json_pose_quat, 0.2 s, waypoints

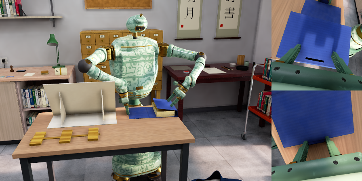R 309 -153 15, 4 18 -98, 96 -26 -1, 49. L 389 151 69, -17 -65 -74, -97 25 0, 91. Base. Camera 1808 -616 672, -90 32 -30, 34 94 -1
{"right": {"position": [0.309, -0.153, 0.015], "rotation": [0.059, -0.792, -0.604, -0.070], "gripper": 0.049}, "left": {"position": [0.389, 0.151, 0.069], "rotation": [0.284, 0.571, -0.739, 0.218], "gripper": 0.091}, "base": [0.000, 0.000, 0.000]}

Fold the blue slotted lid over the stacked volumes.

{"right": {"position": [0.310, -0.150, 0.033], "rotation": [0.034, -0.794, -0.606, -0.037], "gripper": 0.047}, "left": {"position": [0.389, 0.153, 0.067], "rotation": [0.284, 0.572, -0.738, 0.216]}}
